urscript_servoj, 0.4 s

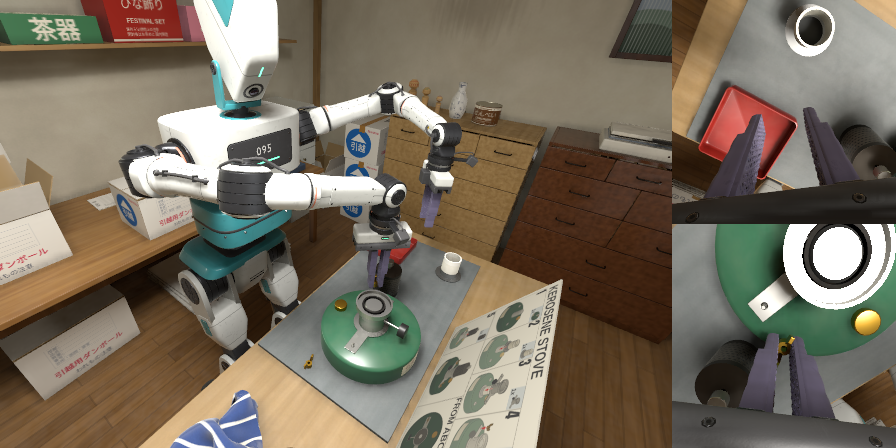R joints 101 -1 -107 71 -74 78 -68, 483 51 122, 1 0 -100, -69 -72 -1, 13. L joints 119 54 -121 93 -73 83 -106, 485 330 183, 0 0 -100, 64 -76 0, 42. Torso joints 374. Base. Camera 755 -507 682, -50 68 -54, 79 61 5
servoj([1.7613, -0.0188, -1.8608, 1.2353, -1.2973, 1.3606, -1.1803]) # right
rq_move(229) # right
servoj([2.0851, 0.9356, -2.1065, 1.6261, -1.2801, 1.4512, -1.8489]) # left
rq_move(172) # left
set_torso([0.374])
set_base([0.000, 0.000, 0.0000])

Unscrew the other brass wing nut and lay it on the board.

servoj([1.7739, 0.0097, -1.9270, 1.5368, -1.3356, 1.2294, -0.7331]) # right
rq_move(255) # right
servoj([2.0847, 0.9344, -2.1064, 1.6247, -1.2801, 1.4516, -1.8490]) # left
set_base([0.000, 0.000, 0.0002])
